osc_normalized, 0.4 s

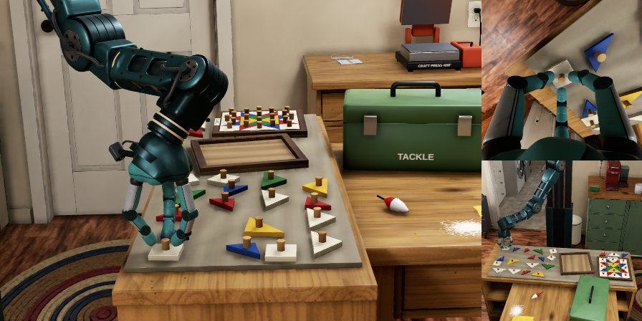R 372 -353 945, 0 0 -100, 90 43 0, 27, tips 0 -22 153, 18 11 153, -18 11 153. Base. Camera 524 -1511 1407, -3 96 -29, 100 2 -3

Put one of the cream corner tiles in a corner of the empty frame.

[-0.001, -0.001, -0.048, 0.000, 0.000, 0.000, 0.80, 0.000, 0.040, 0.000, -0.040, -0.021, 0.000, 0.040, -0.021, 0.000, 0.000, 0.000, 0.000]
